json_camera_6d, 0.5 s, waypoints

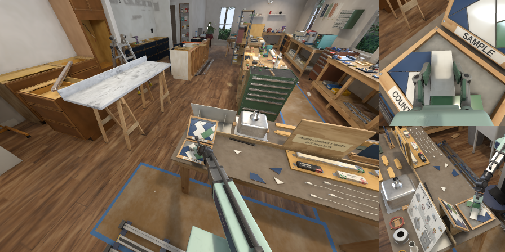R 39 184 1074, -34 4 94, 89 -30 33, 52. Base. Camera 1685, 0 -75 -66
{"arm": {"position": [0.039, 0.184, 1.074], "rotation": [-0.295, -0.954, -0.061, 0.895, -0.298, 0.333], "gripper": 0.052}, "base": [0.000, 0.000, 0.000]}

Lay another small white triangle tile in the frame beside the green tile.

{"arm": {"position": [0.039, 0.184, 1.074], "rotation": [-0.288, -0.956, -0.063, 0.895, -0.292, 0.338], "gripper": 0.067}, "base": [0.000, 0.000, 0.000]}
